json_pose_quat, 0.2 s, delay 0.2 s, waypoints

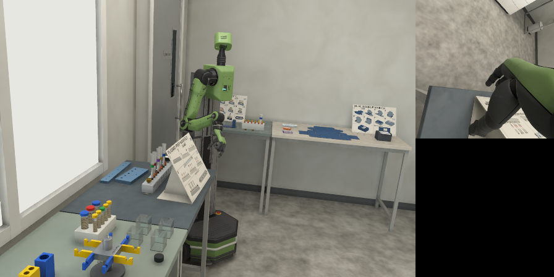R 382 -289 138, -21 -43 -88, 95 13 -29, 55, tips 15 -1 124, 15 94 125, 6 43 74, -10 40 66. Base. Camera 2087 -1718 803, -75 61 -25, 61 79 6
{"arm": {"position": [0.382, -0.289, 0.138], "rotation": [0.057, 0.613, 0.750, -0.241], "gripper": 0.055, "thumb": [0.015, -0.001, 0.124], "index": [0.015, 0.094, 0.125], "middle": [0.006, 0.043, 0.074], "ring": [-0.010, 0.040, 0.066]}, "base": [0.000, 0.000, 0.000]}

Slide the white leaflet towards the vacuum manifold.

{"done": true}
